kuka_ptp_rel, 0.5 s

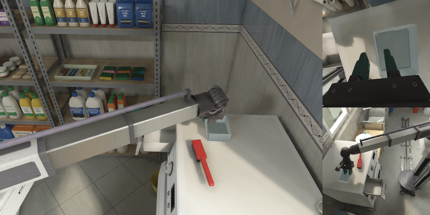R joints -30 215 215 24 -77 -62, 772 494 1233, 1 45 -89, 100 -1 0, 34. Torso joints 926. Base. Camera 603 -266 1869, -4 79 -61, 100 5 0

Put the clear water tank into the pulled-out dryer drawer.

PTP_REL {A1 0.02, A2 -0.3, A3 -0.3, A4 0.13, A5 0.05, A6 -0.05}
SET_torso({t1 -34.6})
